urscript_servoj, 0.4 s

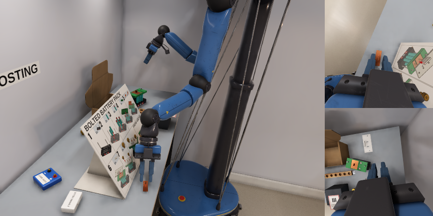R joints -2 -4 129 0 -100 0, 467 -200 253, 43 2 -90, 4 -100 0, 14. L joints 58 1 82 -24 -63 53, 243 624 38, -12 49 -87, 97 23 0, 22. Torso joints 804. Base. Camera 119 1269 652, 13 -89 -44, -98 -19 10
servoj([-0.0424, -0.0736, 2.2559, -0.0024, -1.7388, 0.0019]) # right
rq_move(217) # right
servoj([1.0089, 0.0160, 1.4365, -0.4133, -1.1035, 0.9175]) # left
rq_move(195) # left
set_torso([0.804])
set_base([0.000, 0.000, 0.0000])

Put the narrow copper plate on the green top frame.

servoj([1.0234, 0.0390, 1.3693, -0.4180, -1.0559, 0.9223]) # left
set_base([0.000, 0.000, -0.0002])
